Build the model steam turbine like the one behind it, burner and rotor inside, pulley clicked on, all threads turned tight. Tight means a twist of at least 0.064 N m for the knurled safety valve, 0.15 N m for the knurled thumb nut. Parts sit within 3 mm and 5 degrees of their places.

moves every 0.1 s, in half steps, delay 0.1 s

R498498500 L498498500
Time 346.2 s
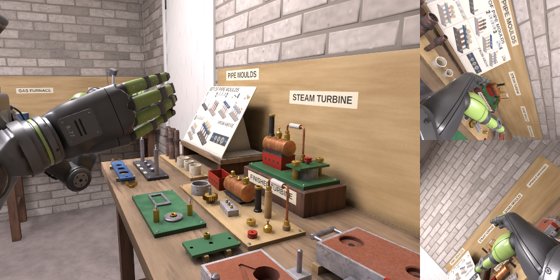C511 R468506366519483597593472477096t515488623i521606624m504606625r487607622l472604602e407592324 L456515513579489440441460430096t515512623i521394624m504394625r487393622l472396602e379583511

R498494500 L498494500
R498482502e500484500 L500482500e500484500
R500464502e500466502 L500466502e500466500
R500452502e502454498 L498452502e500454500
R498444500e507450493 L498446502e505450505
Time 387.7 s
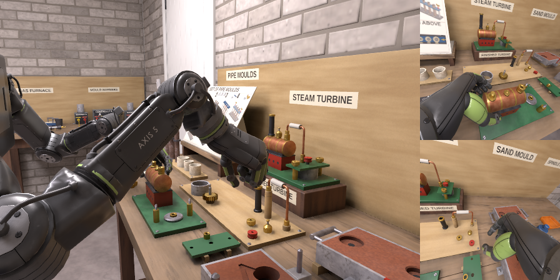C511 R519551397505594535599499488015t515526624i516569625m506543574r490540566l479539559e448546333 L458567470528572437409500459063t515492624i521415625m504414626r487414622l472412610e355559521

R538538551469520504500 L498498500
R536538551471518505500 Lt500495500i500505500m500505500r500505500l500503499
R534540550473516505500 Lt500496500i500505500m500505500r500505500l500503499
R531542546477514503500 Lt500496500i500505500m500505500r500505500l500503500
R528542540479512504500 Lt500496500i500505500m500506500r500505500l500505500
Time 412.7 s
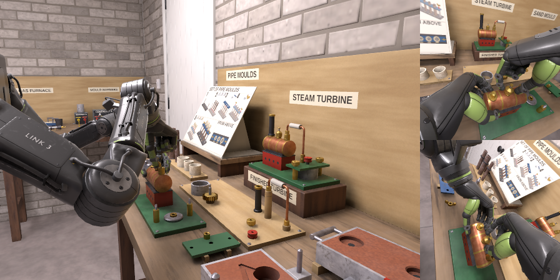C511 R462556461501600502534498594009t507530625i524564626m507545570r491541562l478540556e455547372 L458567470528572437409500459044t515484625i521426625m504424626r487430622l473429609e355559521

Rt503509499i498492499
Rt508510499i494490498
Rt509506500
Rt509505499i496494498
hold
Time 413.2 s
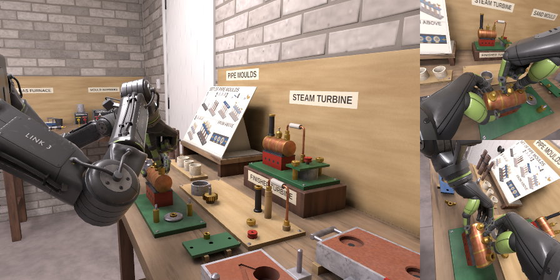C511 R462556461501600502534498594000t504539624i526557626m507545570r491541562l478540556e455547372 L458567470528572437409500459044t515484625i521426625m504424626r487430622l473429609e355559521

Rt509505498i496494497
Rt510506498i495494497
Rt510507498i494494497
Rt510508497i495493497
Rt510509497i496492497
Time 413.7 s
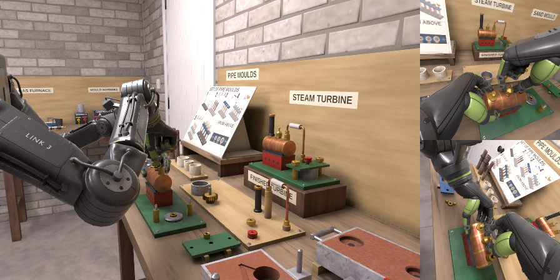C511 R462556461501600502534498594003t510534625i520561626m507545570r491541562l478540556e455547372 L458567470528572437409500459044t515484625i521426625m504424626r487430622l473429609e355559521

hold
Rt504500500i497500500
Rt502497500i498503500
Rt502496500i499505500
R498498500t499497499i502503499
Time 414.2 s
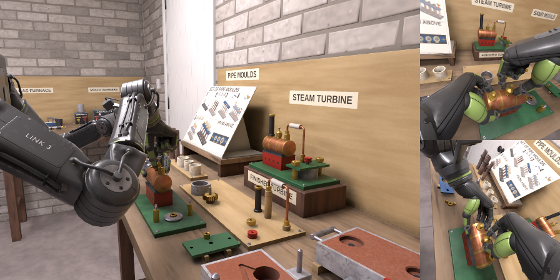C511 R462556461501600502534498594007t516532625i515563626m507545570r491541562l478540556e455547372 L458567470528572437409500459044t515484625i521426625m504424626r487430622l473429609e355559521

Rt493499500i507501500
Rt487503500i511497500 Lt500486498r501501500
Rt486506500i512494500
Rt492507500i507493500
Rt500508499i500492499
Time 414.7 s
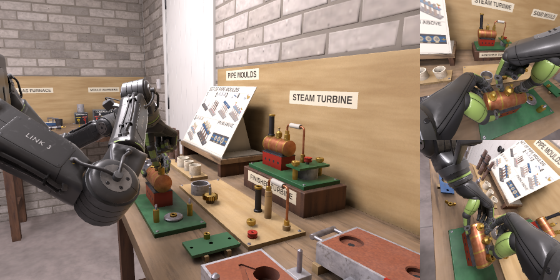C511 R461556462501600502534498594007t504532625i526563626m507545570r491541562l478540556e455547372 L458567470528572437409500459044t515484625i521426625m504424626r488430622l473429609e355559521

Rt507510499i496490498
Rt509510498i495490497
R498498498t509506499i496494498
Ri496495498
Rt509506499i496495498
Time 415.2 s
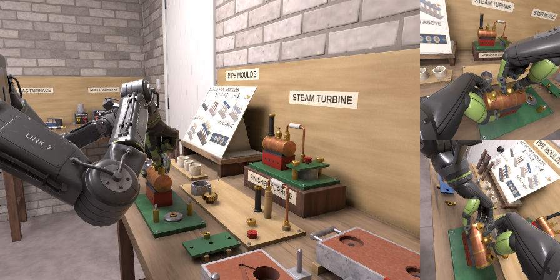C511 R462556462501600502534498594000t504538624i526556625m507545570r491541562l478540556e455547372 L458567470528573437409500459044t515484625i521426625m504424626r488430622l473429609e355559521

Rt510506498i496495497
Rt511507498i495494497
Ri495493497
Rt510508497i495492497
Rt510509497i496491497
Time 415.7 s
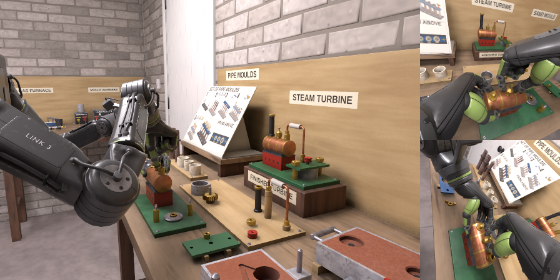C511 R462556462501600502534498594003t509534625i521560626m507545570r491541562l478540556e455547372 L458567470528572437409500459044t515484625i521426625m504424626r488430622l473429609e355559521

Ri498491497
Rt504499500i498502500
Rt502496500i499505500
Rt500496500i500505500
Rt495498500i504503500
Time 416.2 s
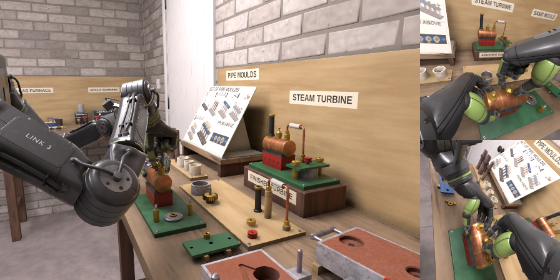C511 R462556462501600502534498594008t516531625i515563626m507545570r491541562l478540556e455547372 L458567470528572437409500459044t515484625i521426625m504424626r488430622l473429609e355559521

Rt489502500i510499500
Rt487506500i513495500
Rt490507500i510493500
Rt497508499i503492499
Rt504509499i497491498
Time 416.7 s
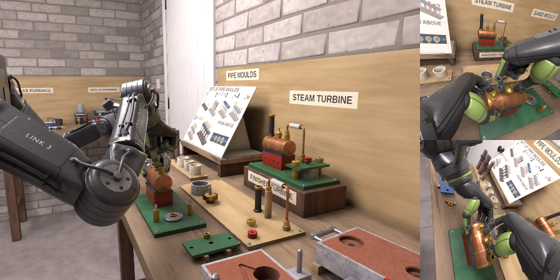C511 R461556462501600502534498594003t502534625i529561626m507545570r491541562l478540556e455547372 L458567470528573437409500459044t516484625i521426625m504424626r488430622l473429609e355559521

Rt508510498i494490497
Rt509506499i495494498 Lt501486497i499507499m500506498
hold
Rt509506499i496495498
Rt509506498
